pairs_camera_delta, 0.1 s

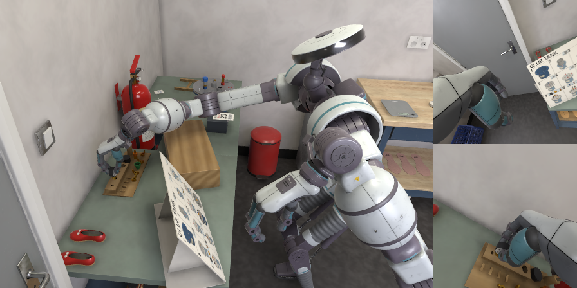R -432 104 1421, -3 83 55, -99 -10 9, 13, tips 22 42 153, 33 76 154, 9 75 155. L 130 202 822, -3 83 56, 95 -16 28, 40, tips 21 -27 153, 30 -88 155, 6 -88 154. Base. Camera 1006, 3 -83 -56

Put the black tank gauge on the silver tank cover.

R: position x=+36 y=-40 z=+1 rotation rx=+0.0 ry=+0.1 rz=-0.1 grip=-13 thumb thumb_x=+1 thumb_y=+14 thumb_z=-4 index index_x=-1 index_y=-6 index_z=-2 middle middle_x=+0 middle_y=-8 middle_z=-3 | L: position x=+0 y=-1 z=+1 rotation rx=-0.1 ry=+0.0 rz=+0.0 grip=+1 thumb thumb_x=+0 thumb_y=+0 thumb_z=+0 index index_x=+0 index_y=+0 index_z=+0 | base forward=+0 left=+0 turn_left=+0.0
